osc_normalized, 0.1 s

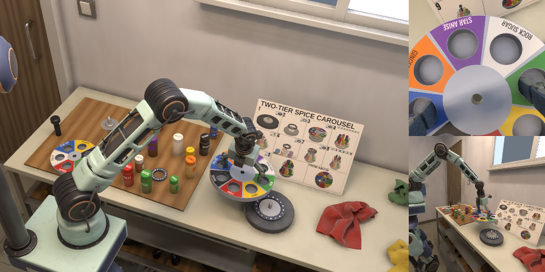R 504 -372 141, 25 -2 -97, -12 -99 -1, 125. Base. Camera -556 -506 1302, 70 19 -68, 32 -94 6

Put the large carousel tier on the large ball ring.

[-0.042, -0.166, -0.022, 0.001, 0.001, -0.010, -0.67, 0.000, 0.000, 0.000]
